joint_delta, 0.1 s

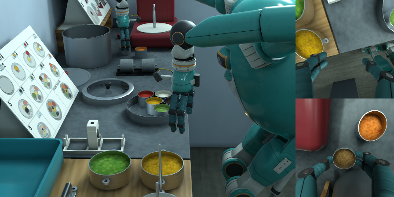R joints 104 80 -78 75 99 -86 -84, 581 -416 866, -1 0 -100, -22 98 0, 52, tips 0 -37 146, 12 33 147, -12 32 147. L joints 84 131 -58 133 -65 77 -81, 313 412 933, 0 0 -100, -31 -95 0, 88, tips 0 53 146, 12 -52 147, -12 -52 147. Torso joints 381. Base. Camera 327 1370 1463, 8 -89 -44, -100 -7 -3

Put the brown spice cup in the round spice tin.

R500500500500500500500483t500513497i500487497m500488497 L500500500500500500500501t500500500i500500500m500500500 B500500500
